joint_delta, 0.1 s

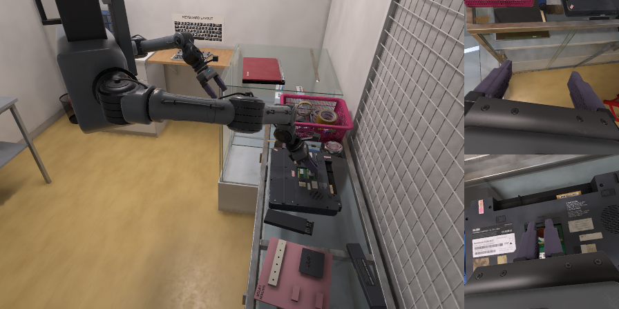R joints 89 35 -116 73 -52 -31 -20, 690 -361 1017, 54 -35 -76, -55 -83 0, 14. L joints 55 58 -51 121 -64 -13 -91, 507 160 1152, 43 -51 -74, -77 -64 0, 94. Torso joints 544. Base. Camera -7 -1024 1758, 36 71 -60, 90 -43 2

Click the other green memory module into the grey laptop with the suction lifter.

R500500500500500500500519 B500500500
